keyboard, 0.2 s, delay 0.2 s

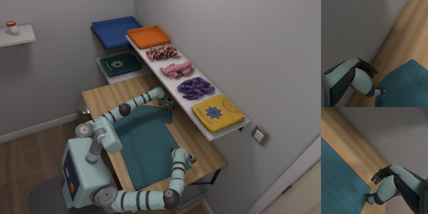R 267 1284 752, 0 100 0, 90 0 44, 37, tips 13 14 104, 18 63 105, 3 64 105. L 162 1274 1217, 0 100 0, -99 0 -13, 37, tips 13 -14 105, 18 -64 105, 3 -64 105. Base. Camera 1330, 5 72 69, 100 -7 0

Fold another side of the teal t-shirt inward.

R> f15 k1 x1 L> f15 x1
